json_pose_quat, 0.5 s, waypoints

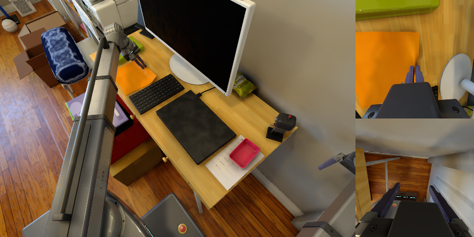R 733 -171 22, 0 0 -100, 0 -100 0, 80. L 516 728 35, 32 -3 -95, 94 -8 32, 4. Camera 247 7 717, 27 44 -86, 79 -61 -7
{"right": {"position": [0.733, -0.171, 0.022], "rotation": [0.000, 1.000, 0.000, -0.001], "gripper": 0.080}, "left": {"position": [0.516, 0.728, 0.035], "rotation": [0.122, 0.726, 0.668, 0.110], "gripper": 0.004}}

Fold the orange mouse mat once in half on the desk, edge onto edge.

{"left": {"position": [0.474, 0.733, 0.080], "rotation": [0.259, 0.690, 0.633, 0.238], "gripper": 0.000}}
